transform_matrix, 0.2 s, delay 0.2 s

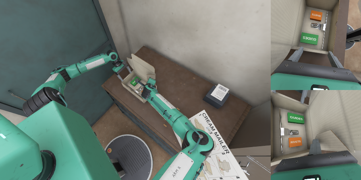R 584 243 158, 49 57 -66, 74 13 66, 0. L 495 438 109, 7 -44 -90, -99 -15 0, 89. Base. Camera 291 -153 1004, 18 43 -88, 78 -61 -14
right matrix: -0.460 0.740 0.491 0.584 0.814 0.131 0.566 0.243 0.354 0.660 -0.662 0.158; gripper: 0.000
left matrix: 0.134 -0.988 0.070 0.495 -0.887 -0.151 -0.436 0.438 0.441 -0.004 -0.897 0.109; gripper: 0.089
base: 0.000 0.000 0.000

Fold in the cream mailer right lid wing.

right matrix: -0.464 0.720 0.516 0.606 0.819 0.128 0.559 0.260 0.337 0.682 -0.650 0.157
left matrix: 0.140 -0.988 0.063 0.490 -0.893 -0.153 -0.424 0.437 0.429 0.003 -0.903 0.091; gripper: 0.090
